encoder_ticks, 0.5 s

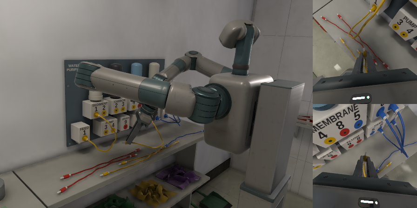R joints 106 14 -108 116 -100 90 -36, 562 -54 160, 36 -26 -90, -66 -75 -5, 13. L joints 101 31 -111 138 -108 96 -18, 478 199 113, 32 31 -90, 80 -59 8, 13. Torso joints 725. Camera -341 969 590, 63 -74 -25, -75 -66 6
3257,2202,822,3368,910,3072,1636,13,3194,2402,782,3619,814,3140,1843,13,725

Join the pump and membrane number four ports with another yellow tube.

3281,2212,842,3370,893,3025,1434,0,3208,2428,774,3581,736,3048,1532,0,725
